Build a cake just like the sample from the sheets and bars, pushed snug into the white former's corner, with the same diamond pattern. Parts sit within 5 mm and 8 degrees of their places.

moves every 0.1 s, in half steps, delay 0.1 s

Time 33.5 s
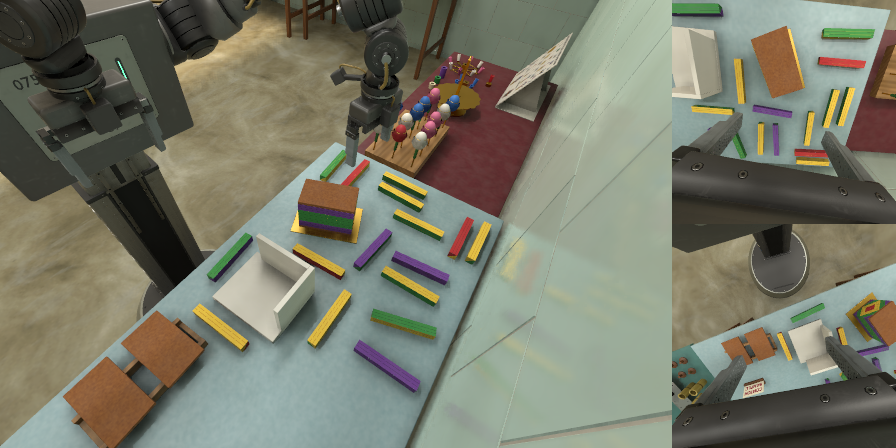C552 R417595347500600500568500574110e380514296 L522617387500600500568500574110e504535445

hold
R500496500 L500496500
R500484500e500484500 L500484500e500484500
R500470500e500468500 L500468500e500468500
R498456501e500458500 L497456499e500458500
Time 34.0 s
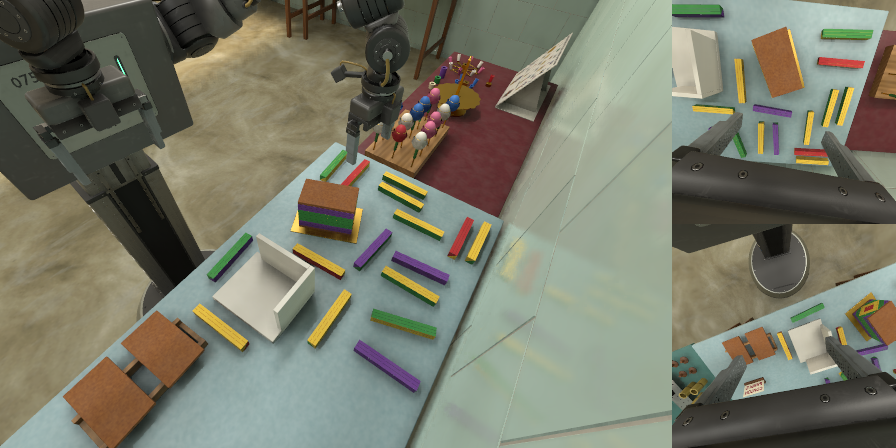C552 R418593347500600500568500574110e379513296 L522614387500600500568500574110e504534445

R498446501e494454502 L498448501e498454501
R498450501e496454501 L498450501e498454501
R498456501e498456501 L500454500e500456500
R500460500e502458499 L500458500e500458500
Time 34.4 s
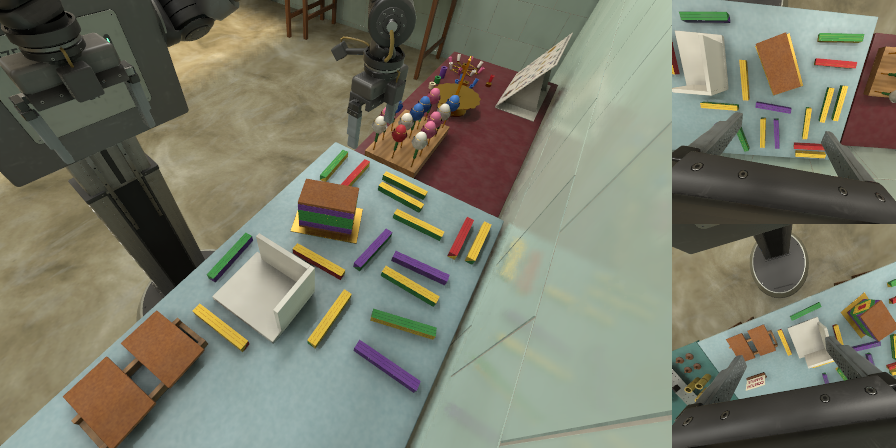C552 R417583347500600500568500574110e379503297 L521604387500600500568500574110e504524445

R502458499e500458500 L500458500e500458500
R500460500e500460500 L500460500e500458500
R498460501e500460500 L500462500e500460500
R498458501e500460500 L500458500e500460500
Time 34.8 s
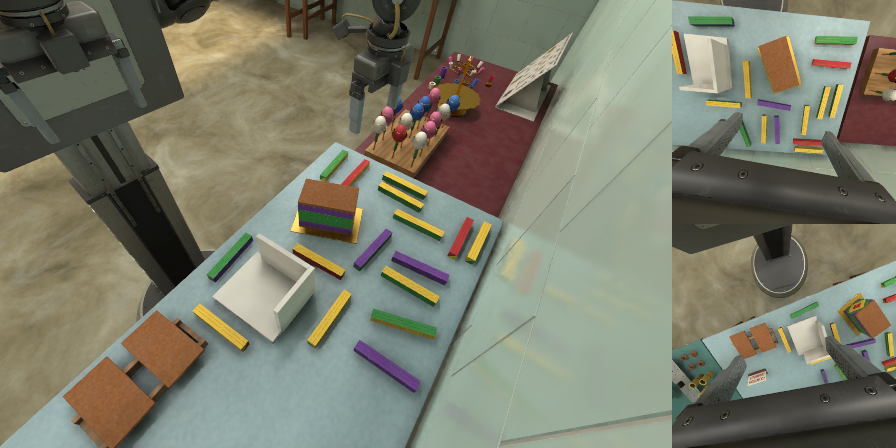C552 R417574347500600500568500574110e379494297 L522595387500600500568500574110e504515445

R499460498e502460499 L498460501e500460500
R499470498e506464498 L498470501e504464499
R500486500e507478497 L500484500e504478499
hold
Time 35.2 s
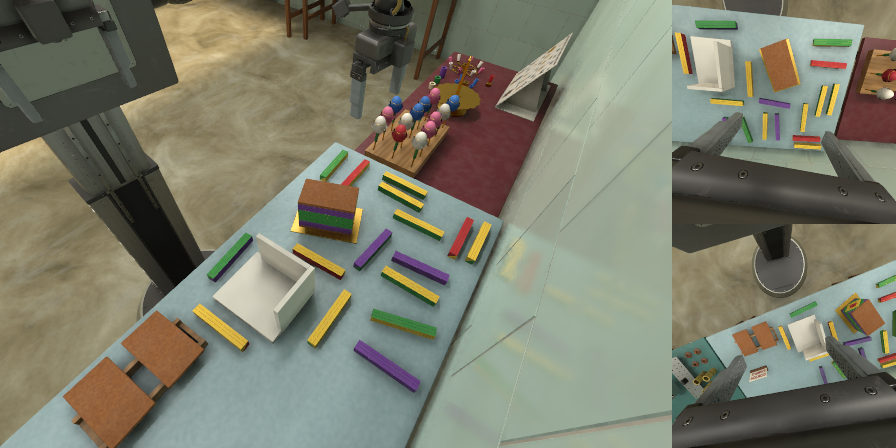C552 R417567347500600500568500574110e379486296 L521588387500600500568500574110e504507445

hold
hold
hold
hold
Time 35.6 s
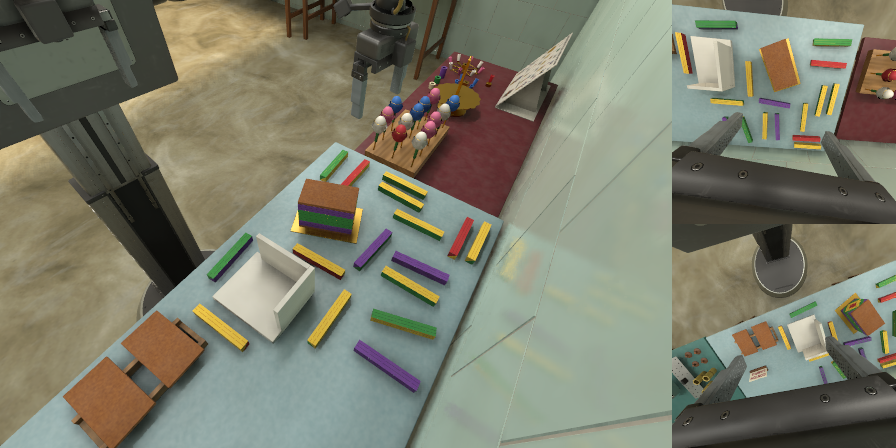C552 R418567347500600500568500574110e380485296 L522588387500600500568500574110e504506445

E488501
E463502
E435504
E421504
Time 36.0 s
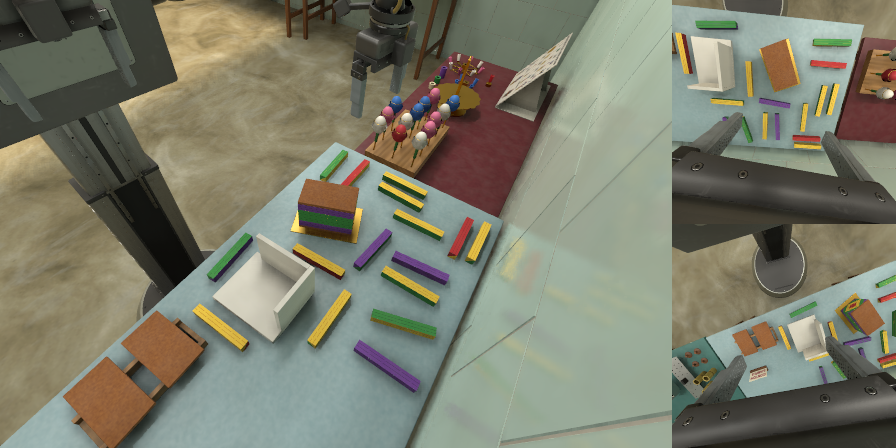C552 R417567347500600500568500574110e380485296 L522588387500600500568500574110e504506445

E431504
hold
hold
hold
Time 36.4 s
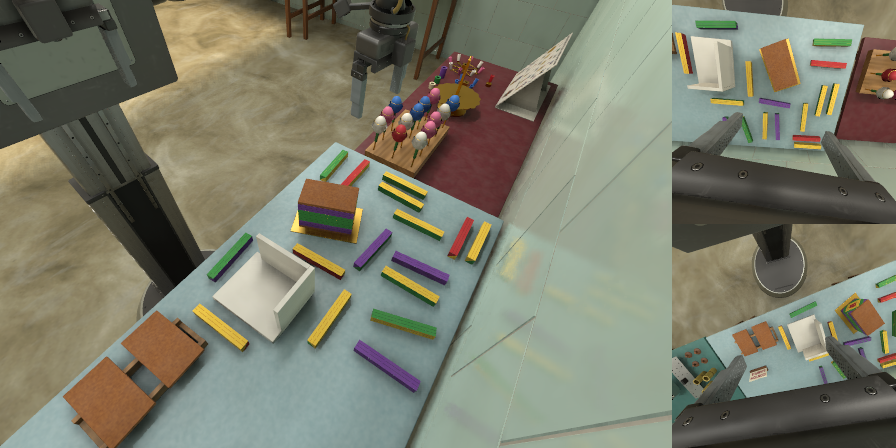C552 R417567347500600500568500574110e380485296 L522588387500600500568500574110e504506445

hold
hold
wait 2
R495514488500516500500
R493532474500534500500
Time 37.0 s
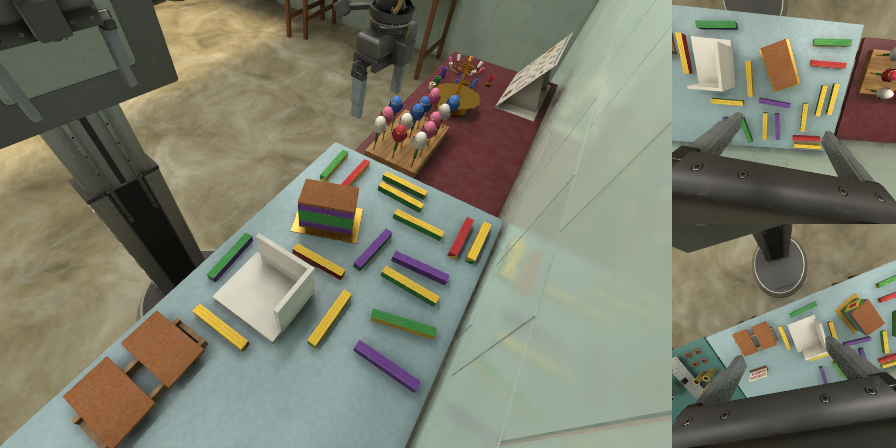C552 R417567347500600500568500574110e380485296 L522588387500600500568500574110e504506445

R491550460500558500500
R489562451500576500500
R487564450500588500500
R487562453500594500500e497540457 L499500499
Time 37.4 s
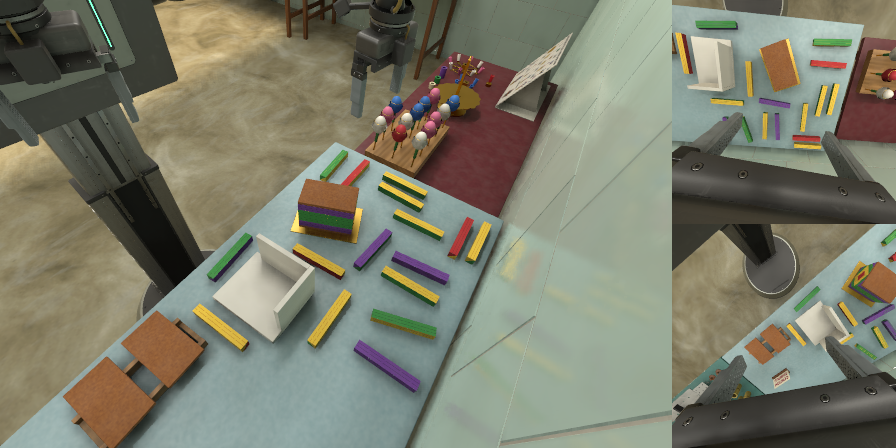C552 R416576339500600500591500542110e380492289 L522588387500600500568500574110e504506445

R488556457500596500500
R488552460500596500500
R489550461499596499500
R491550463499594499491
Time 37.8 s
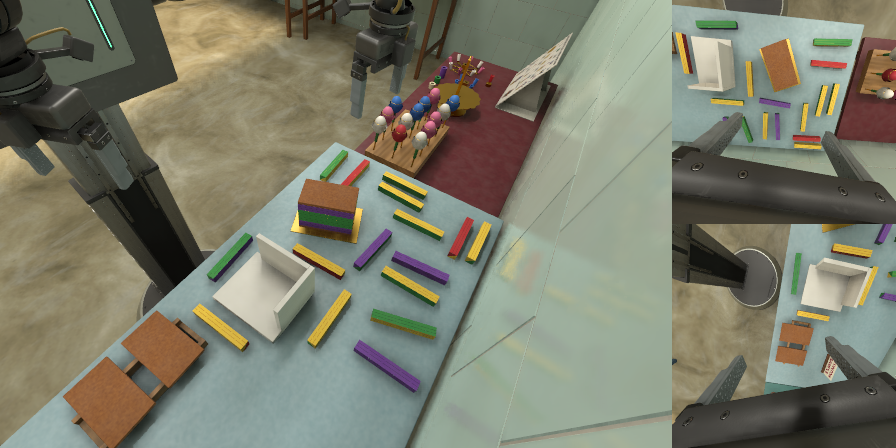C552 R413589330500600501596500473110e380501280 L521588387500600500568500574110e504506445

R491548463500596500500e493532474
R491546465500596500500
R489544467500596500500
R489544467500596500500
